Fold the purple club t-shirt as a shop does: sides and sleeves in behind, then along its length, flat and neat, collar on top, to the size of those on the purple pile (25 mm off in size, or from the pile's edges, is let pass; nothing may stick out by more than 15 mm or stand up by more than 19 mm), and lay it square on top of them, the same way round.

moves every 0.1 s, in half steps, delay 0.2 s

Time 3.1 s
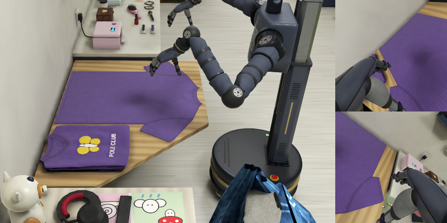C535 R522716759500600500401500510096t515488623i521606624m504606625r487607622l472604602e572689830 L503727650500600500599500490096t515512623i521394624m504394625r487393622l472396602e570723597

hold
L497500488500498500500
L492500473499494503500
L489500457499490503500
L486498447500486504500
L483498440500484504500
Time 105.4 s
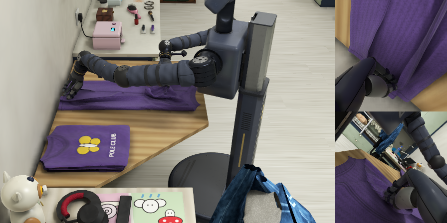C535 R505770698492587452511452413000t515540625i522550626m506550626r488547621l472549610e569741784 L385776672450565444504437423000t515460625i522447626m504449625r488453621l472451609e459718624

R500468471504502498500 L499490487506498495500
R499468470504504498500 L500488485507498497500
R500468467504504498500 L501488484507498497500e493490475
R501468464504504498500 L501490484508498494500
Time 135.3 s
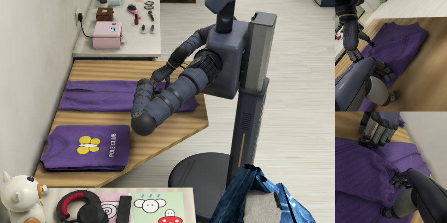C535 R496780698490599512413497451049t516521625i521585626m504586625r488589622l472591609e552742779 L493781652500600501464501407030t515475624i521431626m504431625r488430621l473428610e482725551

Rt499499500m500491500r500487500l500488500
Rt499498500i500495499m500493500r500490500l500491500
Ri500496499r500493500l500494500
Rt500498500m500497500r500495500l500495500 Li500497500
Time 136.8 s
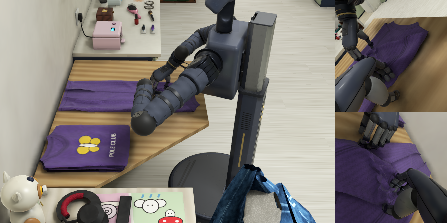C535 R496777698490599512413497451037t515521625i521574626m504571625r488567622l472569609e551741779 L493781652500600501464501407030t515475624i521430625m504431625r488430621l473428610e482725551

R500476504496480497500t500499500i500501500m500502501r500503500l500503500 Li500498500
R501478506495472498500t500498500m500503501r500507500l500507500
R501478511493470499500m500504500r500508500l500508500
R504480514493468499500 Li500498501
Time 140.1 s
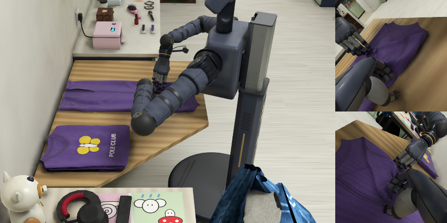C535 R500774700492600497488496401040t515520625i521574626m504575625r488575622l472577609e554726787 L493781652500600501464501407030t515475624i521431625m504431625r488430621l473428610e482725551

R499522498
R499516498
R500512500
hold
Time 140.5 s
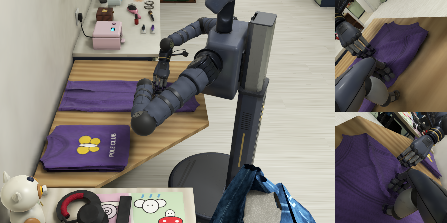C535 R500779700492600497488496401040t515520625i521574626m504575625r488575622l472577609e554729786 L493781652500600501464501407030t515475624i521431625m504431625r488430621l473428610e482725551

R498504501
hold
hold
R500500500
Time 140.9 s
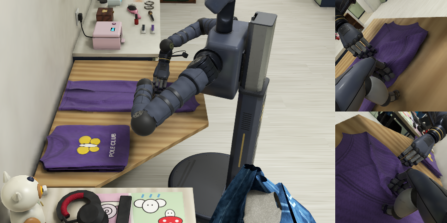C535 R500780700492600497488496401040t515520625i521574626m504575625r488575622l472577609e555729786 L493781652500600501464501407030t515475624i521431625m504431625r488430621l473428610e482725551

Rt500506500i500494500m500495500r500494500l500495500
R499500498
R497500495t500506500i500494500m500495500r500494500l500495500e493496499
R497500495t500505500i500493500m500495500r500494500l500495500e493496499 Lm500494502
R498500496t500504500i500493500m500495500r500494500l500495500e495498498
R498502496t500505500i500493500m500495500r500494500l500495500
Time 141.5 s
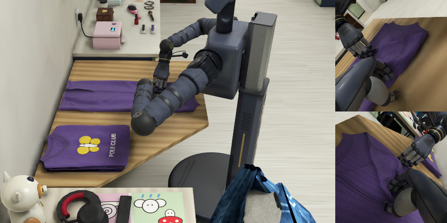C535 R500780699491600497488496401028t515526625i521568626m504569625r488569622l472572609e554729786 L493781652500600501464501407030t515475624i521431625m504431625r488430621l473428610e482725551

R498502496t500505500i500493499m500495500r500494500l500495500
R497500495t500504500i500493499m500495500r500494500l501495500
R499500494t500505500i500493500m500495500r500494499l501495500
Rt500505500m500495500r500494499l500495500 Li500499500
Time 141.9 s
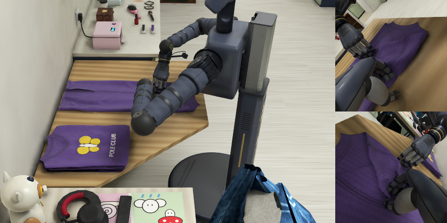C535 R499780698492600497488496401014t515532625i521559626m504563625r488561622l472565609e553729785 L493781652500600501464501407030t515475624i521431625m504430625r488430621l473428610e482725551

R500500496t500505500i500494500m500495500r500494500l500495500
R497500495t500505500i500493499m500495500l500495500
R497502495t500506500i500493498m500495500r500495500l500495500 Li500499501
R497502495t500506499m500495499r500494500l500495500
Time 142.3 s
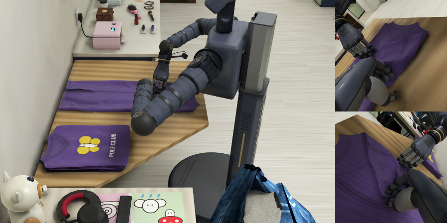C535 R499780697492600497488496401003t515537625i522553626m504557626r488553622l472558609e552729785 L493781652500600501464501407030t515475624i521431625m504431625r488430621l473428610e482725551

Rt500508499m500494499l500495500
Rt500504499i499498500m500495500l500495500
Rm500495500
Rt501512496i498493497m500498498
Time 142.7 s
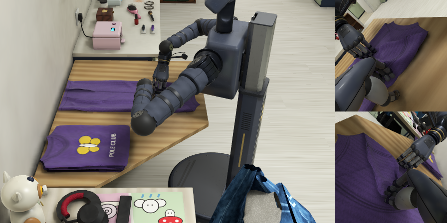C535 R499780696492600497488496401000t515538626i522552626m504551626r487547622l472552609e551729784 L493781652500600501464501407030t515475624i521431626m504431625r488430621l473428610e482725551

Rt503527489i498487494m500495496
Rt505539481i498481491m501492495
Rt506541478i498479490m501491495
hold
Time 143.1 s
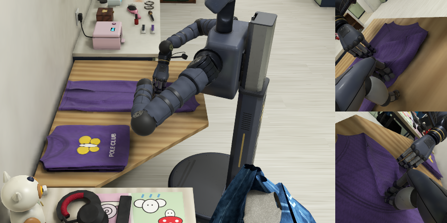C535 R499780696492600497488496401000t514538625i520550625m504550625r488547622l472549609e551729784 L493781652500600501464501407030t515475624i521431626m504431625r488430621l473428610e482725551

hold
R501496502496498500500t505539479 Lm500495503
R502494504491496500500
R503492505487496500500
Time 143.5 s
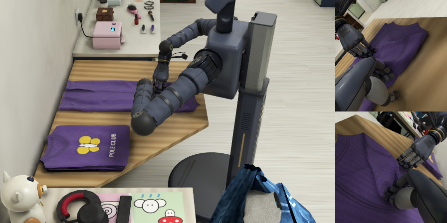C535 R499779696491600496488495401000t515540625i521550626m504550625r488547622l472549609e552729785 L493781652500600501464501407030t515475624i521431626m504431625r488430621l473428610e482725551

R503490507485494500500 Lm500494502
R502490510480492500500 Li501498500
R504492514478492501500
R505496515477492502500
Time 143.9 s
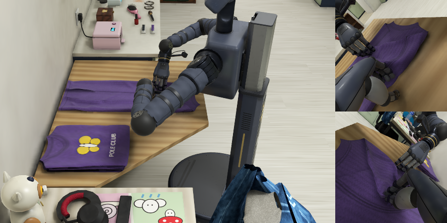C535 R500777697492598484493484402000t515540625i521550626m504550625r488547622l472549609e556730786 L493781652500600501464501407030t515475624i521431626m504431626r488430621l473428610e482725551

R506498517477490502500
R506500517478488504500
R506502517479488503500
R508502516481490502500 Li500499500m499494502
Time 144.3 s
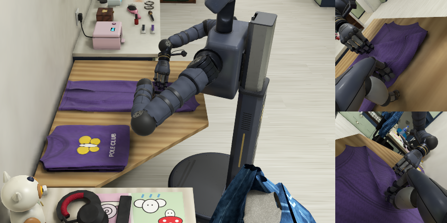C535 R501776700491594467501467406000t514540625i521550626m504550625r488547622l472549609e563732787 L493781652500600501464501407030t515475624i521431625m504431625r488430621l473428610e482725551

R505502515483492501500
R503502512487494501500
R502502510492496502500
R501500506496498500500 Li500499500
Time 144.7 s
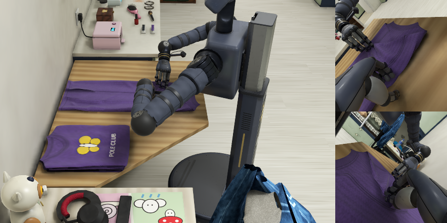C535 R503776703492589455507456411000t514540625i521550626m504550625r488547622l472549609e567734787 L493781652500600501464501407030t515475624i521431625m504431625r488430621l473428610e482725551

R501500502497498499500
hold
Li500499501m500494502
Ri497479490
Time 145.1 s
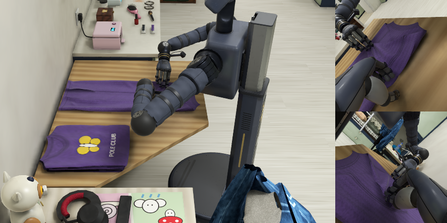C535 R503776703492588453509453412000t514541625i521550626m504550625r488547622l472549609e568735787 L493781652500600501464501407030t515475624i521431625m504431625r488430621l473428610e482725551

Rt504526487i499489495m500498497r499506501l499505501
Rt502502497i499506500m500511500r499516501l498513501
Rt500483500i500519500m500517501r500523500l500519500
Rt501479500i499519499m501514500r500517499l501519499
Rt500480501i499516499m500512500r501510499l502512499
Rt500492500i499506499m500506500
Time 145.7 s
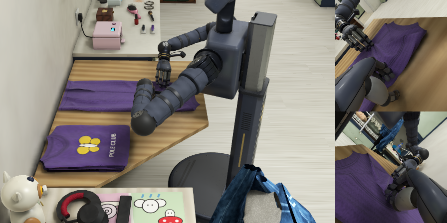C535 R503776703492588453509453412014t515534624i522562626m504564625r487566622l471565610e568735787 L493781652500600501464501407030t515475624i521431625m504431625r488430621l473428610e482725551

Rt500499500i499500500
hold
hold
R498500501
R499498507
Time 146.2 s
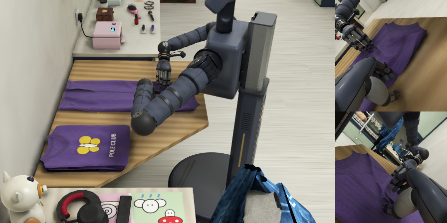C535 R503776703492588453509453412034t515522624i521571625m504571625r488572622l473574609e568735787 L493781652500600501464501407030t515475624i521431625m504431625r488430621l473428610e482725551

R501494513
R501492517
R502492519
R501492522
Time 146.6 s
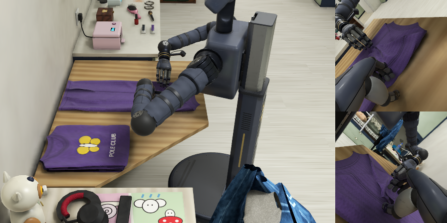C535 R503775705492588453509453412034t515522624i521571625m504572625r488572622l473574609e569734787 L493781652500600501464501407030t515475624i521431625m504431625r488430621l473428610e482725551

R500492520e506484508
R501492517
R500492515 L500506500
R497486517504504498500 L500492500
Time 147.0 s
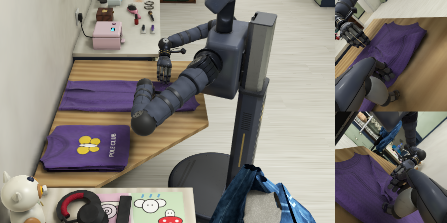C535 R504773710492588453509453412034t515522624i521571625m504572625r488572622l473574609e571731789 L493781652500600501464501407030t515475624i521431625m504431625r488430621l473428610e482725551

R493478519505508497500 L500478500
R492470521505508496500 L500468500m500497501
R490466522506510495500 L499464498i500501499m500503499
R489466523508512494500 L493466499498496501500m500505498
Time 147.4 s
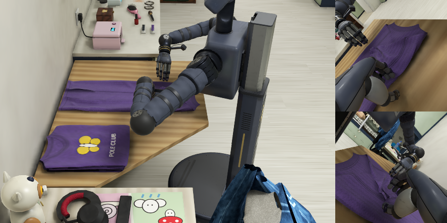C535 R503769714492589455504456410034t515522624i521571625m504572625r488572622l473574609e572728790 L493777652500600500464500407033t515475624i521430626m504425627r488430621l473428610e481724552

R487468524508512494500 L486468498499490503500t500505500i500496500m500500498r500495500l500495500
R486472522506516495500 L472470497501488502500
R486476522507520497500t500497500i500503500m500503500r500503500l500503500 L461472496501488502500
R486478522505524497500 L450472497500488504500t500502500
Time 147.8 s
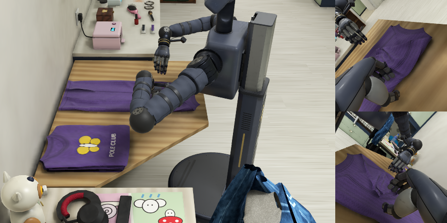C535 R500762719492592461493461408034t515522624i521571625m504572625r488572622l473574609e574723792 L489770652499600500469500405037t515479624i521427625m504427625r488426621l473425610e481720550

R485478520505528496500 L445472495500488504500
R483478521505530496500 L440474495501488502500
R482478522505530497500 L440476495501486502500
R482478522504530498500 L444476498502482504500
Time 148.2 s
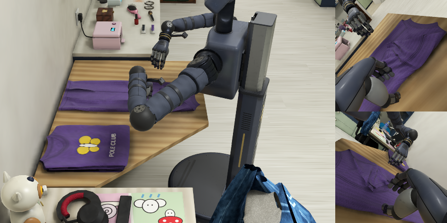C535 R496757724487594468473465410040t515519624i521574625m504574625r488575622l473576609e578719793 L478764651497600500478499402040t515480624i521426626m504426625r488425621l473424610e482717549

R480478523504532498500 L449476499502480504500
R480480523505532496500 L455476503502474504500
R479480521505532496500 L456476505504470505500
R478482519505534497500 L458478509506470504500e496488502
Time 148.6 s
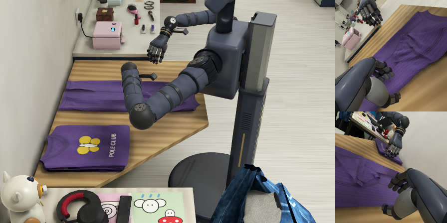C535 R492752729483595474452469418040t515519624i521574625m504574625r488575622l473576609e582715794 L466759651494600501494500400040t515481624i521426626m504426625r488425621l473424610e481715549

R480484518507534497500 L459478510506470504500
R478484519506532495500 L458478515504470505500
R476484515505532496500e495486503 L460480519504470503500
R475488514505532497500e490484502 L462482522504470503500
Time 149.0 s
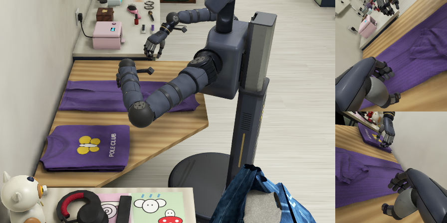C535 R487749734481597483432474431040t515519624i521574625m504574625r488575622l473576609e582712794 L457754653491600503517504402040t515481624i521426626m504426625r488425621l473424610e480714550

R477490513505532497500e487490501 L464482523504470505500
R478490510503530496500e485500500 L466482522504472505500
R477490508503528496500 L467484524505474502500
R479494507505528497500 L471486527505474502500
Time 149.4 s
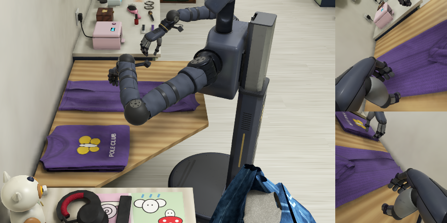C535 R482746737480598491417478448040t515519624i521574625m504574625r488575622l473576609e580710794 L449750658488599504538508408040t515481624i521426626m504426625r488425621l473424610e475715555

R478494506505526497500 L471488527504474503500
R479494503504524498500 L472488526502476504500
R482494504504524498500 L477490526504478503500
R483496501504522498500 L479492525504480503500
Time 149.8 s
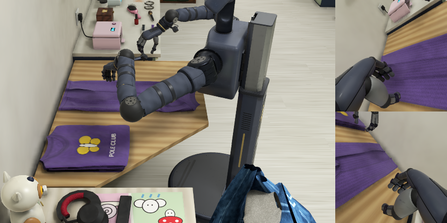C535 R477745738481598498408481465040t515519624i521574625m504574625r488575622l473576609e574711794 L442747664486599504555511417040t515481624i521426626m504426625r488425621l473424610e470716563

R485498500504518498500 L481492525504480503500
R485500500504516498500 L482492524504482503500
R487500500504514498500 L486494522502484504500
R493500499502510499500 L493498512501490502500
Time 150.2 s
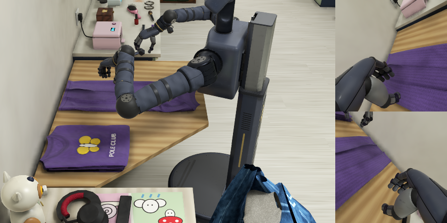C535 R473744739482598503404483478040t515519624i521574625m504574625r488575622l473576609e568712793 L438745669484599505566514427040t515481624i521426626m504426625r488425621l473424610e466718570

L497500504
hold
hold
hold
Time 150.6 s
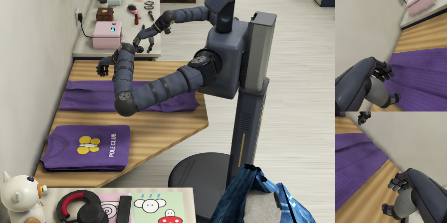C535 R473744739483598504403484483040t515519624i521574625m504574625r488575622l473576609e566712793 L436745671483598505569515430040t515481624i521426626m504426625r488425621l473424610e465718573

B502500509
B505500526
R496500497 L498500496 B508500545
B510501557
R496500495 B512501562
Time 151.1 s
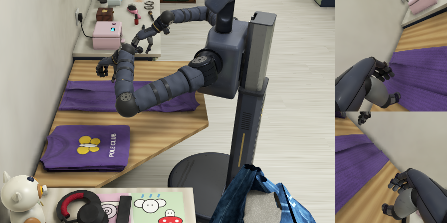C535 R467744735482598503404484478040t515519624i521574625m504574625r488575622l473576609e554712793 L435745665483598503573515433040t515481624i521426626m504426625r488425621l473424610e469718566

R499500498500498500500 L501500497 B511501559
B509500550
B507500537
L504498503 B504500519
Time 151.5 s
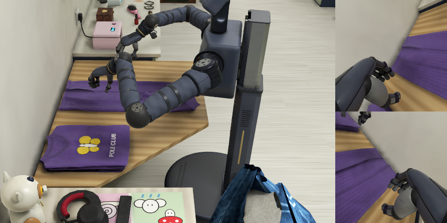C535 R449745715482598500410484460040t515519624i521574625m504574625r488575622l473576609e525712788 L430745640483599501584515447040t515481624i521426626m504426625r488425621l473424610e482718549

R504500503
L501498506
hold
L500500500
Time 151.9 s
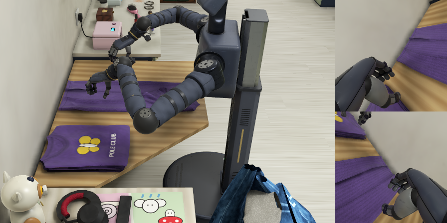C535 R445745709482598499412484456040t515519624i521574625m504574625r488575622l473576609e520712787 L430745634483598500586515451040t515481624i521426626m504426625r488425621l473424610e485718547

hold
hold
hold
R488500503 L493500508501498502500
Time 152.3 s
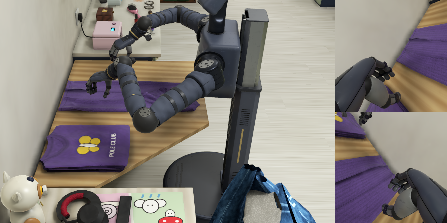C535 R446745709482598499412484456040t515519624i521574625m504574625r488575622l473576609e521712787 L430745634483598500586515451040t515481624i521426626m504426625r488425621l473424610e484718547

R475500503501500502500 L483502517501496502500
R464502503500500504500 L475504523502496504500
R459504506500500504500 L472504526500496504500
R454506506500500504500 L471506527501494506500
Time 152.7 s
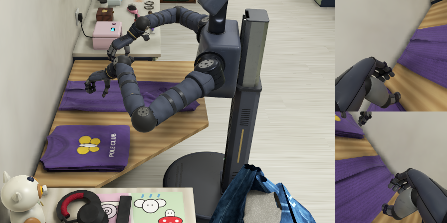C535 R441745710481598499412483456040t515519624i521574625m504574625r488575622l473576609e519713786 L427745637481598500587517453040t515481624i521426626m504426625r488425621l473424610e482719550

R450508506501498506500 L466506531501492506500
R445510506501498506500 L463510535503492505500
R443512507499500507500 L461512536503492507500
R442516507500500509500 L459518535502492508500
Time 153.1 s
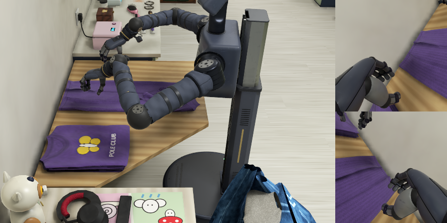C535 R430746711477597499413480455040t515519624i521574625m504574625r488575622l473576609e514715783 L419746644477597500588520458040t515481624i521426626m504426625r488425621l473424610e477722558

R439518506502500508500 L457518536502490508500
R438520505502500508500 L457520536502490510500
R439522502500500509500e475512479 L459522535502492510500
R441524501498502510500e477512480 L460524532501494511500
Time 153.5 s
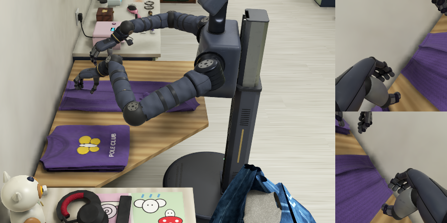C535 R416750712472596500414475455040t515519624i521574625m504574625r488575622l473576609e509718779 L410750652472596499590526464040t515481624i521426626m504426625r488425621l473424610e473725568

R444524502499504512500 L461524529499496512500
R448528502500506513500 L464528528499498512500e491508533
R452530500500508513500 L466532527500498513500
R455532499500508513500 L467532524498500514500
